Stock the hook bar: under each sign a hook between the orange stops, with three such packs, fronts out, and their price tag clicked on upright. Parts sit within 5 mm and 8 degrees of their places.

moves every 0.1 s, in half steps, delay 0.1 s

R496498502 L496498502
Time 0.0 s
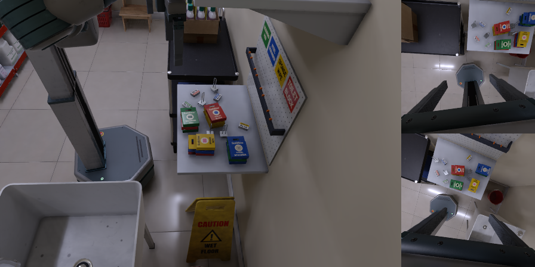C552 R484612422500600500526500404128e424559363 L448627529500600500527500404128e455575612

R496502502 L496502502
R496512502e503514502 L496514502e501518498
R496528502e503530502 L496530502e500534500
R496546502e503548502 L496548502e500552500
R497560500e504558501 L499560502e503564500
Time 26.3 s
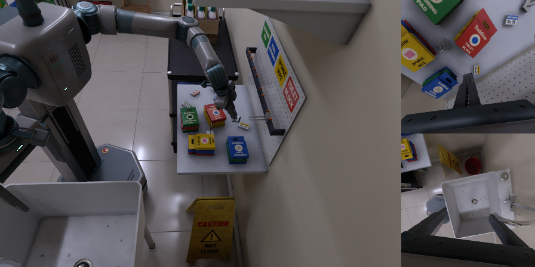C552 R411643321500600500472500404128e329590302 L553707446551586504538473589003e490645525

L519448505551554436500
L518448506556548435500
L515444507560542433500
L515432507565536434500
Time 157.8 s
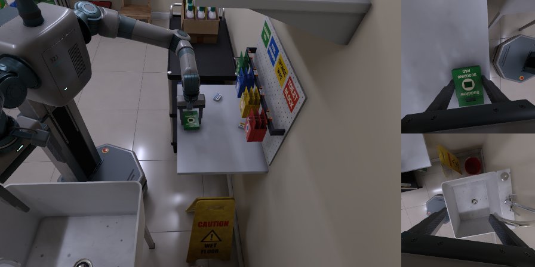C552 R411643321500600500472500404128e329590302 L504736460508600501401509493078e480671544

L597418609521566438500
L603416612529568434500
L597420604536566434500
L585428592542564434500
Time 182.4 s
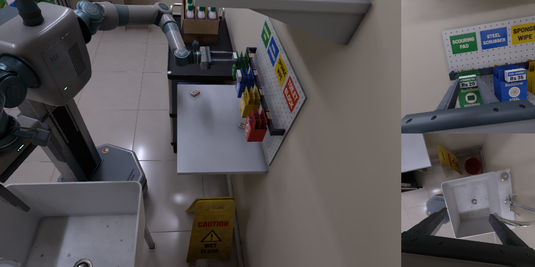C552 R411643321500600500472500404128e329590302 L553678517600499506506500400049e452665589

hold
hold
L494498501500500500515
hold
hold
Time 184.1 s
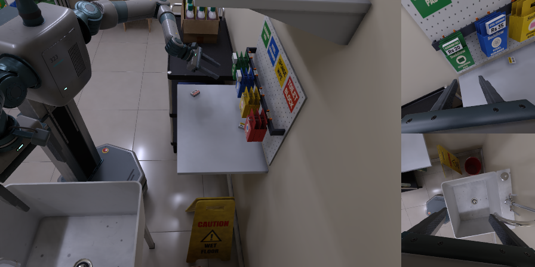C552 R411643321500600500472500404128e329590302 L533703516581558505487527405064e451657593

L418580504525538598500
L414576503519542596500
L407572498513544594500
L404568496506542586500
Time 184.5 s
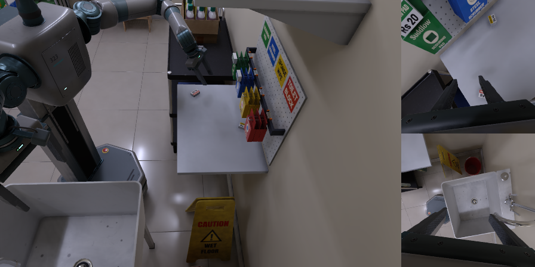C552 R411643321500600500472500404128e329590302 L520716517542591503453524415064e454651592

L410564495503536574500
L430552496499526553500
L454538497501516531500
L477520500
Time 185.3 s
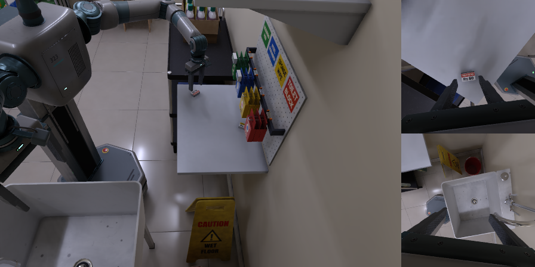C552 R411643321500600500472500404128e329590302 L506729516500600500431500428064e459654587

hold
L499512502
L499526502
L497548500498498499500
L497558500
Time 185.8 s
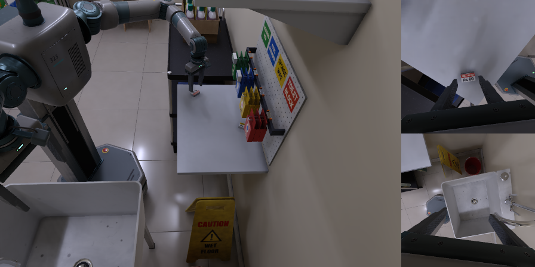C552 R411643321500600500472500404128e329590302 L506732516500600500431500427064e459655587

L497556500
L499546502e503514492
L499528502
hold
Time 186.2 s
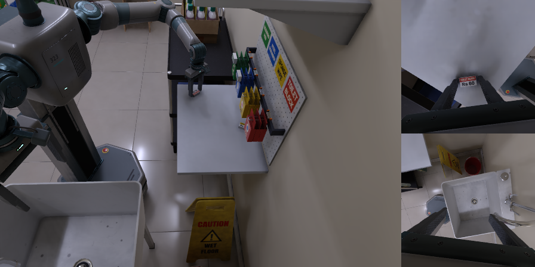C552 R411643321500600500472500404128e329590302 L506740516500600500432500427064e458658586

hold
L497500500500500500460
L497498500500500500460
L499498502500500500460
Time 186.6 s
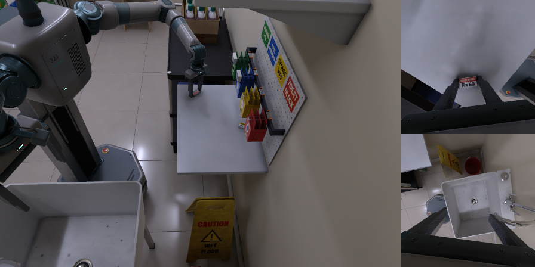C552 R411643321500600500472500404128e329590302 L506741516500600500432500427049e458658586

L499498502500500500490
L499498502500500500490
L497498500500500500490
hold
hold
hold
L500498500
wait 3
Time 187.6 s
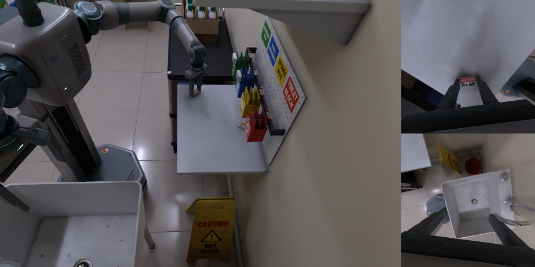C552 R411643321500600500472500404128e329590302 L506741516500600500432500427049e459658586

L498494499
L502486494500498497500
L511470476500494487500
L523454452501488476500
L540440417501480460500
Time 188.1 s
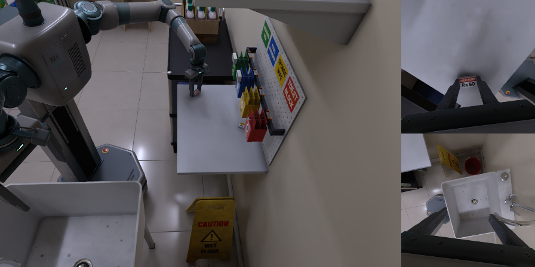C552 R411643321500600500472500404128e329590302 L506739515502600500432501426049e459657586

L554432390500474449500
L563428371495470438500
L567424362492468433500
L568420358488468432500e568528391
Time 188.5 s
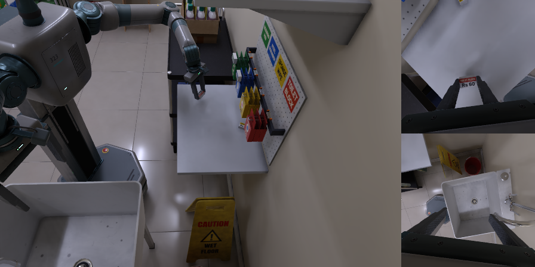C552 R411643321500600500472500404128e329590302 L515728497531595502447519417049e468660574

L567418357486470430500e569530376
L567416357483472431500e565530365
L566416358482474430500
L566412358477476429500
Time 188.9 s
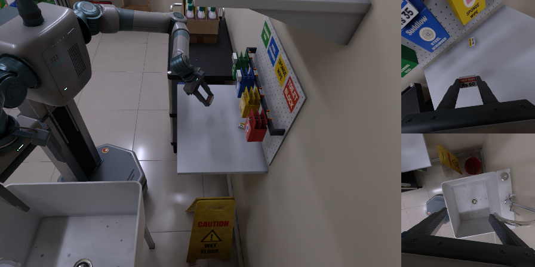C552 R411643321500600500472500404128e329590302 L527715474563577504472528408049e479665553

L563412359476478430500
L560410359475482432500e530528351
L556410361475486435500e523518350
L553406361475488437500e518508354
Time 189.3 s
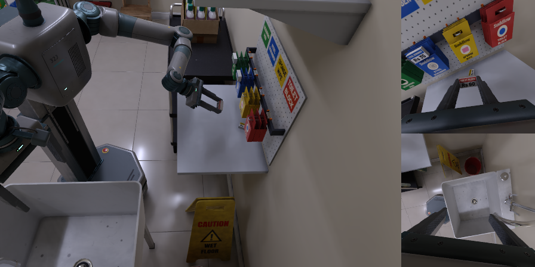C552 R411643321500600500472500404128e329590302 L537702451587549506494522403049e485670529

L552406363476490440500e510506355
L549408366476494443500e503502360
L549414373476496446500e497498371
L547428397482500455500
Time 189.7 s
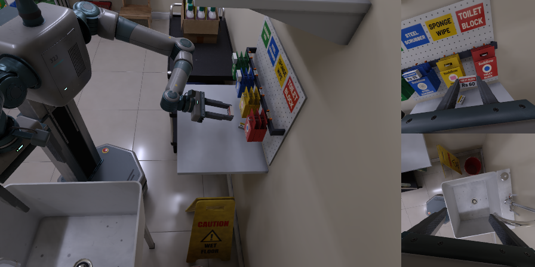C552 R411643321500600500472500404128e329590302 L546687428598519507505509401049e486670506

L544446425486500466500
L536466457493502479500
L525482481
hold
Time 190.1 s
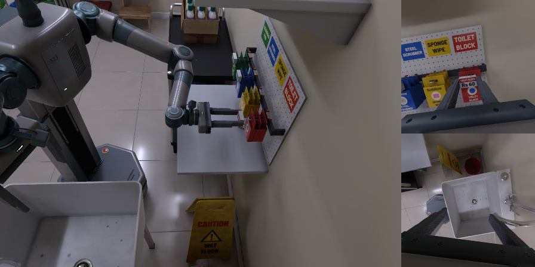C552 R411643320500600500472500404128e329590302 L552679416600502506506500400049e485670497

L506498502498500499500
hold
hold
hold
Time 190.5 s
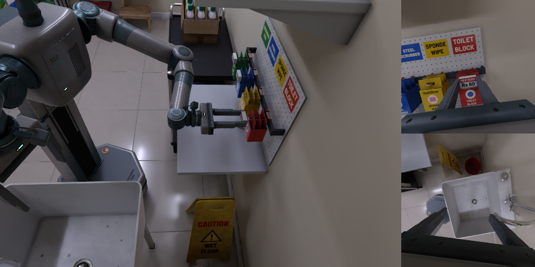C552 R411643321500600500472500404128e329590302 L554678415600500506506499400049e485670496

hold
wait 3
L498496506
hold
hold
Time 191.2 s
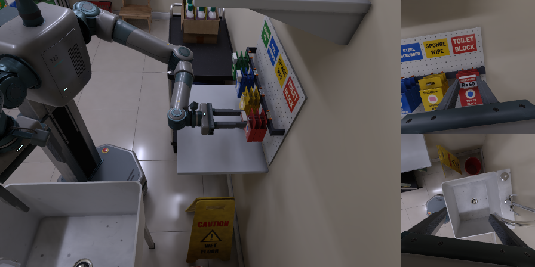C552 R411643321500600500472500404128e329590302 L554678415600500506506500400049e485670496

hold
hold
L508500503
L515500504501500498500
L519500505
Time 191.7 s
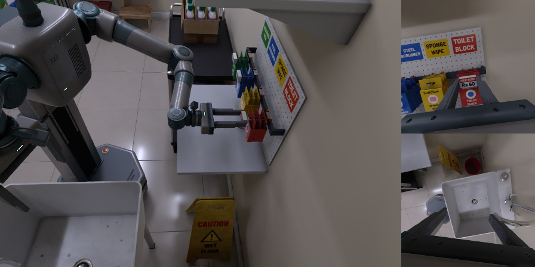C552 R411643321500600500472500404128e329590302 L555678415600500506506500400049e485670496

L518500504
L515498504
L512498504
L508496503
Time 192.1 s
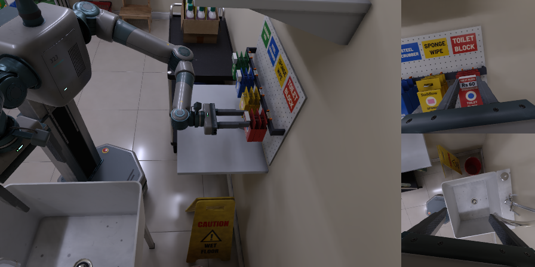C552 R411643321500600500472500404128e329590302 L558679416600499506506500400049e485670496

hold
hold
hold
hold
L508498503
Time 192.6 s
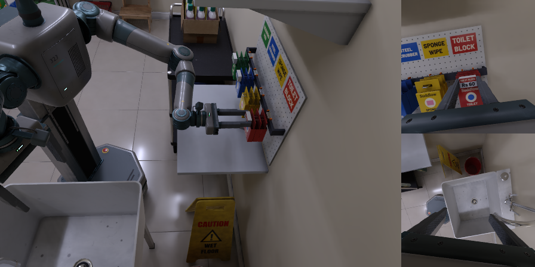C552 R411643321500600500472500404128e329590302 L559678416600499506506500400049e485669496

L518496504e502490497
L522496504
L523496506
L526498505
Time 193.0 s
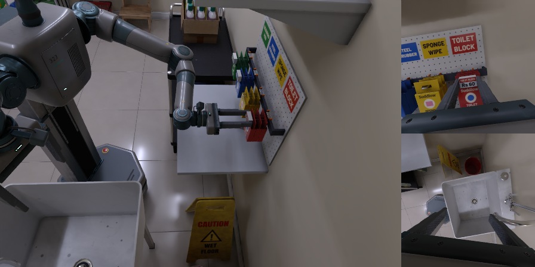C552 R410643321500600500472500404128e329590302 L559678415600500506506500400049e485669496

L528498507
hold
hold
hold
L519498505
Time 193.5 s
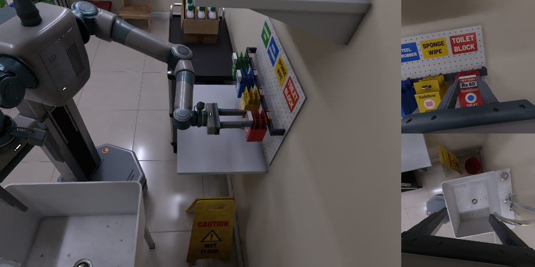C552 R410643321500600500472500404128e330589302 L560678415600500506506500400049e485669495

L513498505
L509498505
L503498505
L501498506
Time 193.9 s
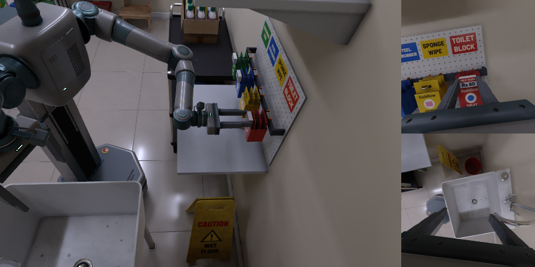C552 R411643321500600500472500404128e330589302 L560678415600500506506500400049e485669496

L499498504
L496498505
L495498503
hold
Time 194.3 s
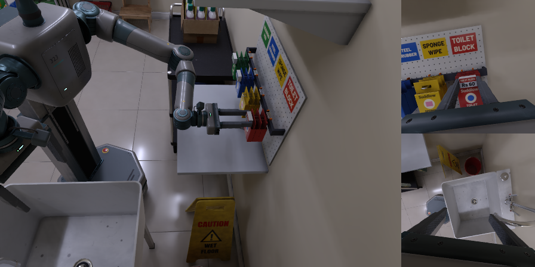C552 R411643321500600500472500404128e330590302 L560678415600499506506500400049e486669496

hold
hold
L495498503500500500515
hold
hold
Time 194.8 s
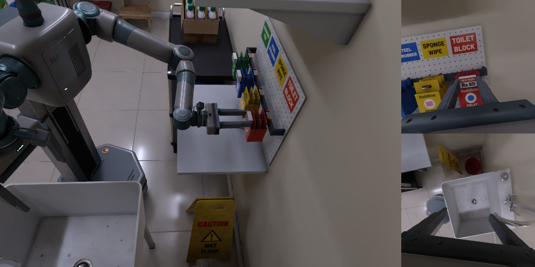C552 R411643321500600500472500404128e329590302 L559678416600499506506500400064e485669496

hold
hold
L493500502
L483504505499500502500
L464524510499502504500e497512510
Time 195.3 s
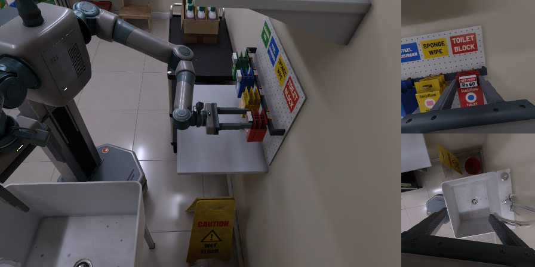C552 R411643321500600500472500404128e329590302 L559679416600499506506500400064e485669496

L448550520501506508500e495526526
L446586539503512515500e493538558
L455610561504518521497e492542591
L478622590505524529500e492530633
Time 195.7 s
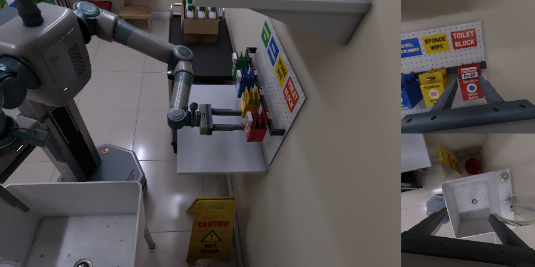C552 R411643320500600500472500404128e329590302 L551688419600505502502501400063e484674504

L500622610506530538489e492508666
L516620625507534543500e485488687
L524614631508536545496e479470689
L533606633507536543500e470458680
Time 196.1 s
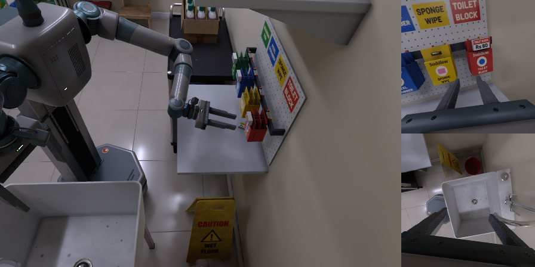C552 R411643321500600500472500404128e329590302 L551708436596525486485504401046e482674533

L543594630506536541500e468450658
L546578613504530534500e471452622
L546562590502524527500e479460582
L535542556501516518500
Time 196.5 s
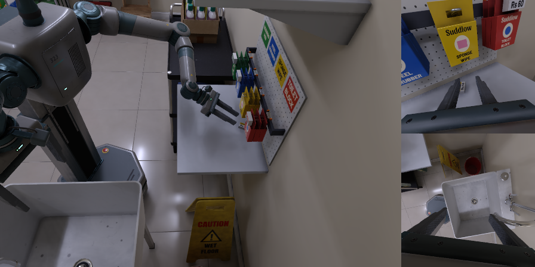C552 R411643321500600500472500404128e329590302 L557722454586543472468503405046e478669552

L525526530
hold
hold
hold
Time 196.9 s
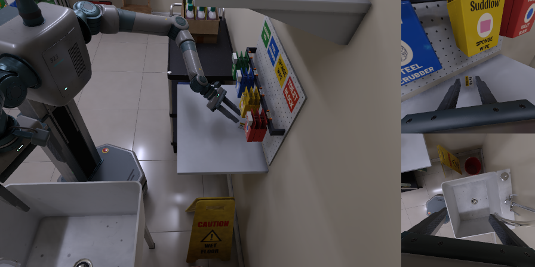C552 R411643321500600500472500404128e329590302 L562728461580550467461500408046e477665557

hold
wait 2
L498498499
hold
L498498499
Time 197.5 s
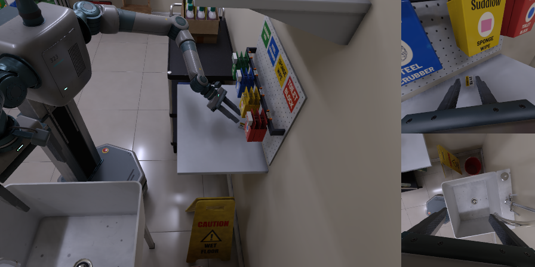C552 R411643321500600500472500404128e329590302 L562728461580550467461500408046e477665557

hold
hold
hold
L506510499
L514522496500502500500
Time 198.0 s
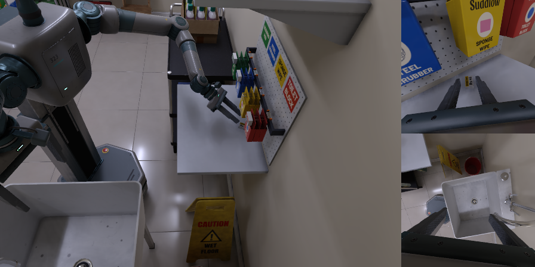C552 R411643321500600500472500404128e329590302 L563728460580550467461500408046e477666557

L526536490
L534544489
L533542488
L526534490
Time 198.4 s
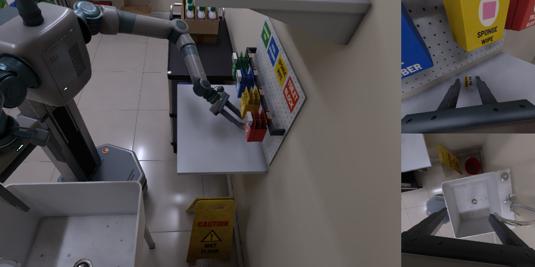C552 R411643321500600500472500404128e329590302 L568735458579550466460500408046e478670552

L515520494
L507510498
hold
L500498503498500499460
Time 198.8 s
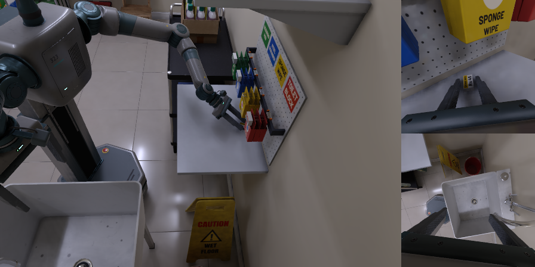C552 R411643321500600500472500404128e329590302 L570738457579550466460500408046e478671550

L499498502498500499460
L499498502500500500460
L499498502500500500490
L499498502500500500490e504494495
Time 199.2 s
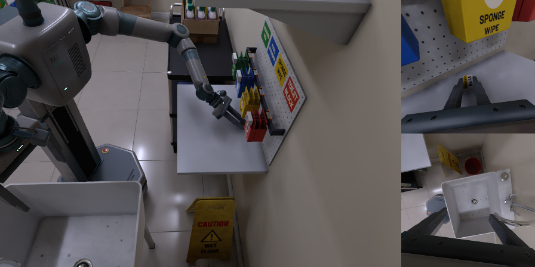C552 R411643321500600500472500404128e329590302 L570738457580550466460500408029e478672550

L499498502500500500490
hold
hold
hold
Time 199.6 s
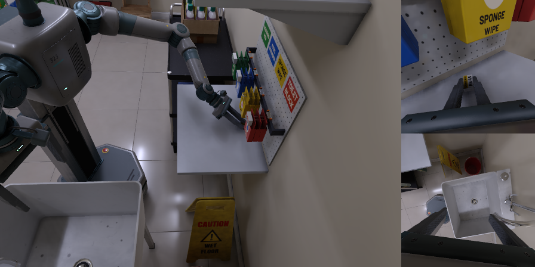C552 R411643321500600500472500404128e329590302 L570738457579550466460500408029e478671549

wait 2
L496492502501502498500
L490486503502504497500
L472474503507512491500
L448464502516524482500
L413456500526540470500e479480562
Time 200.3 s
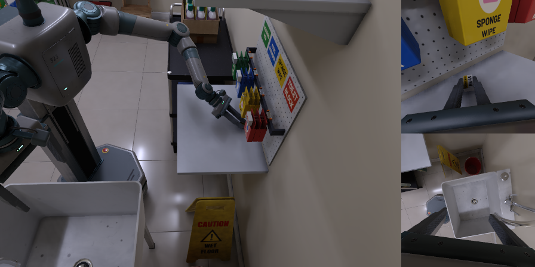C552 R411643321500600500472500404128e329590302 L568735457580549464457504410029e477669553

L389450499535552459500e471476576
L386444497541558448500e468476577
L397432493544560441500
L428416484545560436500
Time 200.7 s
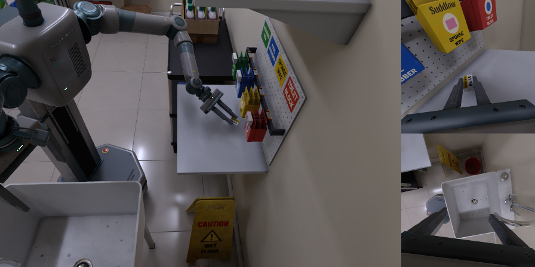C552 R411643321500600500472500404128e329590302 L551727457578539451439532428029e473665565

L456402478543558432500
L480390474543554429500e494452531
L493382474541550425500e496454525
L497378472538546423500e497458520
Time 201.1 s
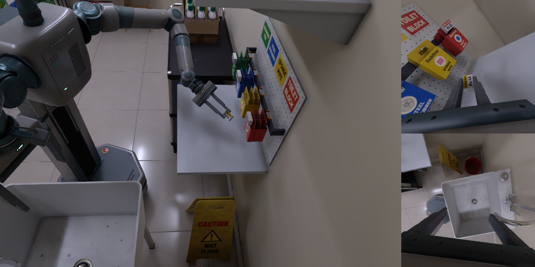C552 R411643321500600500472500404128e329590302 L544714454573527437438566456029e471661570

L499376476536542422500
L502374478533538419500
L507374485529534421500
L513392493522526433500e493500509
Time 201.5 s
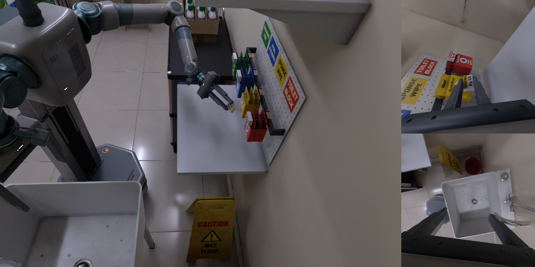C552 R411643321500600500472500404128e329590302 L544692449562510422472595489029e470654574

L520414498515518448500
L518446499509510469500
L514472501505506484500
hold
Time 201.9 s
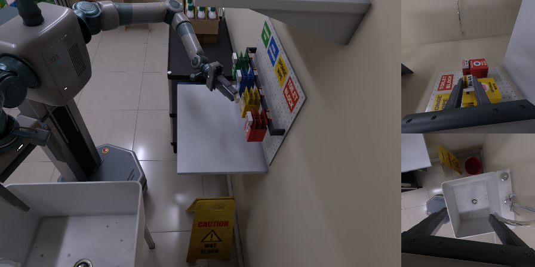C552 R411643321500600500472500404128e329590302 L548679449556501417498600500029e469654575

L502494501
hold
L499496502
hold
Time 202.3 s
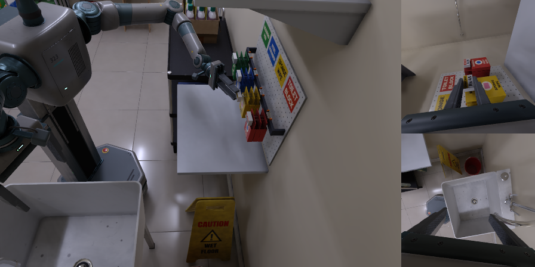C552 R411643321500600500472500404128e329590302 L549678449555500416500600500029e469654575

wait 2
L506498502
L513498503
L516498502
L516498502
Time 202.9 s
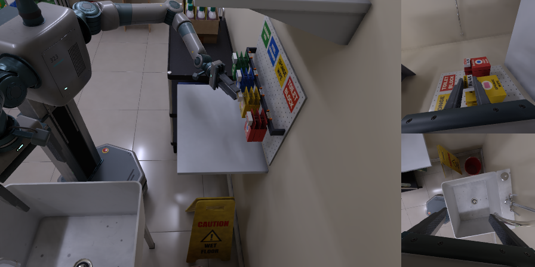C552 R411643321500600500472500404128e329590302 L550678449555500416500600500029e469655574

L512498501
L512498501
hold
hold
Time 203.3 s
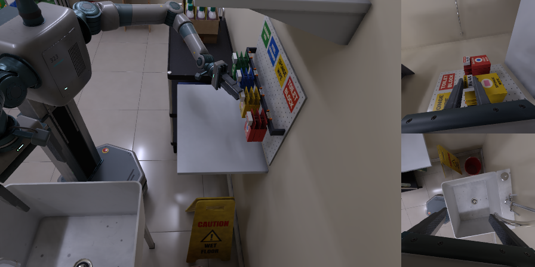C552 R411643321500600500472500404128e329590302 L552679449555500416500600500029e470656574

hold
hold
L509496502
L518494504
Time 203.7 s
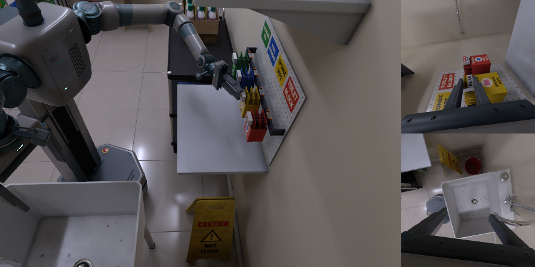C552 R411643321500600500472500404128e329590302 L553679449555500416500600500029e470656573

L523494503
L523498503500498500500
L525498504
L526498505
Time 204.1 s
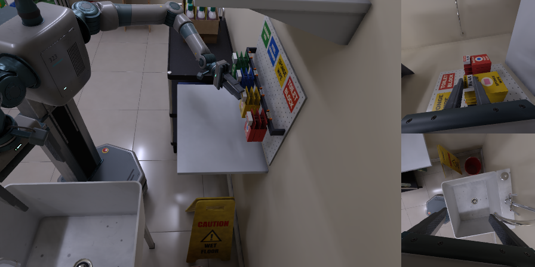C552 R410643321500600500472500404128e329590302 L554678449554500416500600500029e470656572

L525498504
hold
hold
L519498502
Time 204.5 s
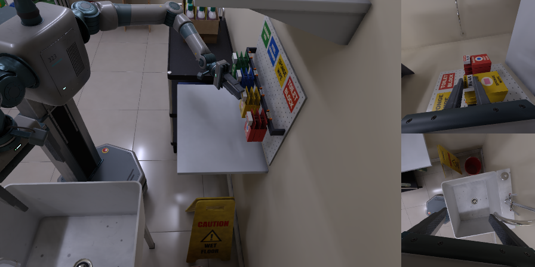C552 R410643321500600500472500404128e330589302 L554678449554500416500600500029e470656572

L513498503
L509498502
L503498502
L500498503
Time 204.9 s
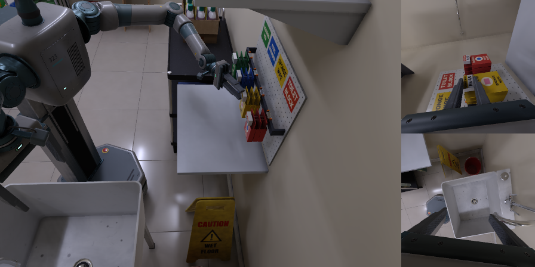C552 R411643321500600500472500404128e330589302 L554678449554500416500600500029e470656573

L499498502
L496498502
L494498501
hold
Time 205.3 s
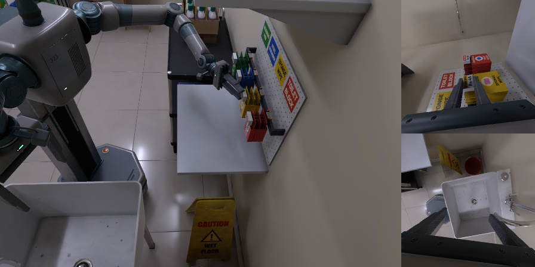C552 R411643321500600500472500404128e330590302 L554678449555500417500600500029e470656573

hold
hold
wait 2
L496498502500500500515
hold
